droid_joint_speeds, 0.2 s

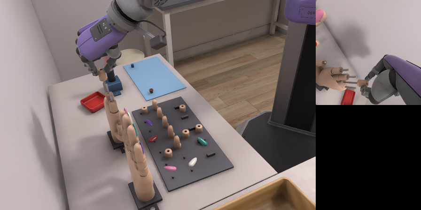R joints 21 95 231 -36 -65 11, 754 -386 1008, -29 -41 -87, 81 -58 0, 0, tips 16 33 122, 16 60 122, 7 33 70, -8 28 64, -17 31 56. Torso joints 630. Base. Camera 1126 35 1312, -64 -47 -61, -52 85 -11

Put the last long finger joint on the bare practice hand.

[0.00, -0.10, -0.008, -0.03, 0.08, 0.07, 1.00, 0.000, 0.000, 0.000, 0.000, 0.000, 0.000, 0.000, 0.000, 0.000, 0.000, 0.000, 0.000, 0.000, 0.000, 0.000, 0.000, 0.000, 0.000, 0.00]
